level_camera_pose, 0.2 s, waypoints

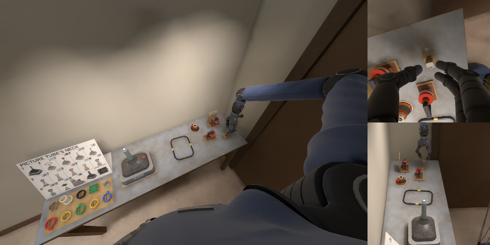R 396 854 684, 0 100 0, 11 0 -99, 30, tips 0 -27 176, 15 26 178, -15 25 178. Base. Camera 969, 0 75 66, 100 0 0
R599714421500600500511500401030t500500500i500500500m500500500 B500500500

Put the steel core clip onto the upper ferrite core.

R598717420501600500508500400030m500501500
